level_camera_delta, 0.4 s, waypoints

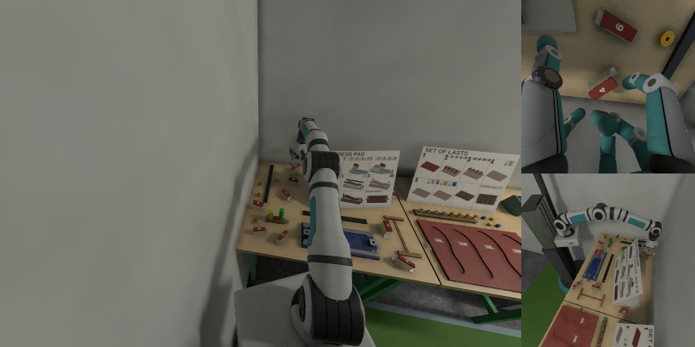R 214 680 830, -8 99 10, -60 -13 79, 80, tips 0 -107 138, 45 -15 146, -9 -13 117, 13 -18 90, -45 -15 147. Base. Camera 1574, 0 69 72, 100 0 0

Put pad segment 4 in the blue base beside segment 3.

R500505500500500500501t500500500i500500500m499498496r500501503l500500500 B500500500
